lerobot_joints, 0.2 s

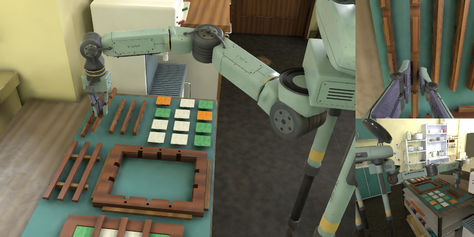R joints 45 103 -99 64 -74 88 -74, 853 -148 828, 0 0 -100, -100 -3 0, 13. Torso joints 582. Base. Camera 401 808 1557, 15 -79 -60, -98 -18 0
{"j1.pos": 45.0, "j2.pos": 103.2, "j3.pos": -99.1, "j4.pos": 63.9, "j5.pos": -74.2, "j6.pos": 87.8, "j7.pos": -74.3, "grip.pos": 11, "t1.pos": 582.3, "forward.pos": 0.0, "left.pos": 0.0, "turn_left.pos": 0.0}

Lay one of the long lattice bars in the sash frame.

{"j1.pos": 47.9, "j2.pos": 105.2, "j3.pos": -98.6, "j4.pos": 72.5, "j5.pos": -73.0, "j6.pos": 86.6, "j7.pos": -60.4, "grip.pos": 0, "t1.pos": 582.3, "forward.pos": 0.0, "left.pos": -0.1, "turn_left.pos": 0.0}
